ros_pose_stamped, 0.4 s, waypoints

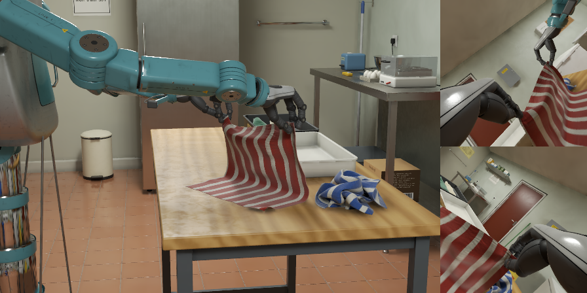R 705 -266 181, 43 25 -87, 75 44 50, 5, tips 16 38 123, 21 58 126, 3 57 125. L 579 -45 169, 62 -16 -77, -74 20 -64, 0, tips 9 -51 121, 20 -38 121, 4 -55 128. Base. Camera 364 -1643 437, 12 97 -21, 99 -13 -1
right_pose: {position: {x: 0.7051, y: -0.2661, z: 0.1813}, orientation: {x: 0.483, y: 0.837, z: 0.222, w: 0.131}}
right_gripper: {position: 0.0046}
right_thumb: {thumb_x: 0.0156, thumb_y: 0.0378, thumb_z: 0.1233}
right_index: {index_x: 0.0211, index_y: 0.0579, index_z: 0.1261}
right_middle: {middle_x: 0.0032, middle_y: 0.0569, middle_z: 0.1248}
left_pose: {position: {x: 0.5790, y: -0.0451, z: 0.1686}, orientation: {x: -0.571, y: 0.747, z: -0.270, w: 0.209}}
left_gripper: {position: 0.0000}
left_thumb: {thumb_x: 0.0092, thumb_y: -0.0508, thumb_z: 0.1210}
left_index: {index_x: 0.0199, index_y: -0.0378, index_z: 0.1206}
left_middle: {middle_x: 0.0039, middle_y: -0.0555, middle_z: 0.1278}
base: {forward: 0.0000, left: 0.0000, turn_left: 0.000}

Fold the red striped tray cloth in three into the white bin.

right_pose: {position: {x: 0.6841, y: -0.2818, z: 0.1889}, orientation: {x: 0.504, y: 0.831, z: 0.203, w: 0.119}}
right_gripper: {position: 0.0270}
right_thumb: {thumb_x: 0.0147, thumb_y: 0.0243, thumb_z: 0.1245}
right_index: {index_x: 0.0209, index_y: 0.0694, index_z: 0.1250}
right_middle: {middle_x: 0.0041, middle_y: 0.0695, middle_z: 0.1252}
left_pose: {position: {x: 0.5798, y: -0.0398, z: 0.1684}, orientation: {x: -0.575, y: 0.743, z: -0.272, w: 0.207}}
left_thumb: {thumb_x: 0.0176, thumb_y: -0.0700, thumb_z: 0.1116}
left_index: {index_x: 0.0187, index_y: -0.0311, index_z: 0.1169}
left_middle: {middle_x: 0.0048, middle_y: -0.0416, middle_z: 0.1203}
base: {forward: 0.0000, left: 0.0002, turn_left: 0.000}
